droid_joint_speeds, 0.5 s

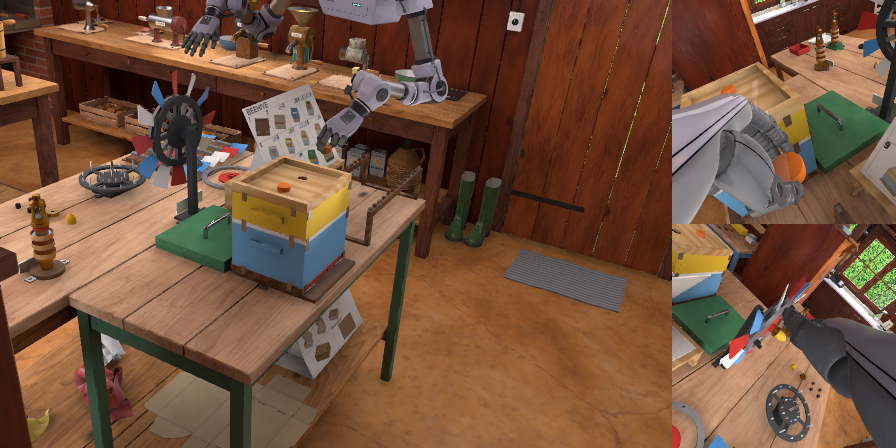R joints -5 43 137 47 -76 5, 430 -299 448, 9 5 -99, 87 48 10, 28, tips 55 104 74, 30 140 101, 5 154 102, -20 145 97, -44 122 85. L joints -14 19 121 26 -62 21, 425 283 299, 7 -35 -94, -99 -10 -4, 28, tips 15 -25 124, 22 -68 125, 5 -68 125, -12 -43 55, -28 -40 51. Torso joints 788. Base. Camera 1746 1503 962, -67 -59 -46, -69 72 8

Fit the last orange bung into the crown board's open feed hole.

[0.00, 0.00, 0.00, 0.00, 0.00, 0.00, 0.71, 0.000, 0.000, 0.000, 0.000, 0.000, 0.000, 0.000, 0.000, 0.000, 0.000, 0.000, 0.000, 0.000, 0.000, 0.000, 0.61, -0.04, -0.51, -0.21, -0.11, 0.27, 0.86, 0.000, 0.000, 0.000, 0.000, 0.000, 0.000, 0.000, 0.000, 0.000, 0.000, 0.000, 0.000, 0.000, 0.000, 0.000, 0.000, 0.000, 0.000, 0.000]
